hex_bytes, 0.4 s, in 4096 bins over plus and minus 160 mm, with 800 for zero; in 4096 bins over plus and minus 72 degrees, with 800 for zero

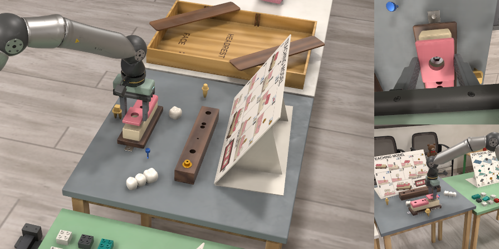R -124 1111 1458, 0 100 1, -97 0 26, 53. Base. Camera 1979, 2 62 79, 100 -3 0

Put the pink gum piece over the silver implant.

80880186780480E7FD9C2800800800
